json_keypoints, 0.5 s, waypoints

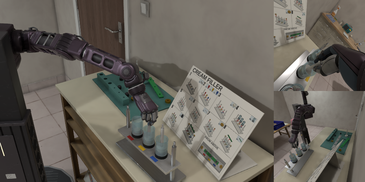R -357 -662 199, 1 0 -100, -80 -60 -1, 5, tips 13 29 104, 20 47 105, 5 47 105, -8 35 50, -18 34 45. Base. Camera -1225 -563 862, 85 -5 -52, -7 -100 -1
{"arm": {"points": [-357.8, -661.3, 319.2, -346.7, -654.0, 199.3, -366.9, -669.1, 199.2], "thumb": [12.7, 29.3, 104.3], "index": [20.4, 47.4, 105.1], "middle": [4.7, 46.8, 105.2], "ring": [-8.5, 34.7, 50.0], "little": [-18.3, 34.2, 44.8]}, "base": [0.0, 0.0, 0.000]}

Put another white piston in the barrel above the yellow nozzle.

{"arm": {"points": [-357.7, -661.2, 315.2, -343.9, -651.9, 195.3, -369.7, -671.2, 195.2], "thumb": [12.7, 24.6, 104.5], "index": [20.3, 52.1, 105.5], "middle": [4.7, 51.5, 105.3], "ring": [-8.0, 34.2, 51.6], "little": [-18.1, 34.2, 44.7]}, "base": [0.4, 0.3, 0.000]}
